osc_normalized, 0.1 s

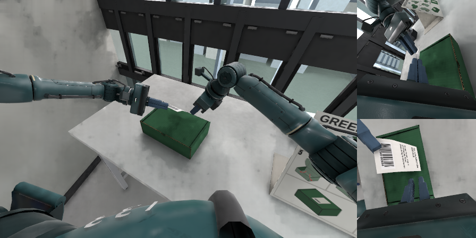R 543 78 149, 17 46 -87, 95 -31 2, 12. L 507 189 175, 18 -95 -26, -46 15 -87, 0. Base. Head 16 44. Camera 109 23 522, 69 19 -70, 27 -96 0

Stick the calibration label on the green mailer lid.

[0.004, 0.009, -0.005, 0.000, 0.000, 0.000, 0.78, -0.005, -0.003, -0.048, 0.000, 0.000, 0.000, 0.99, 0.000, 0.000, 0.000, 0.000, 0.000]
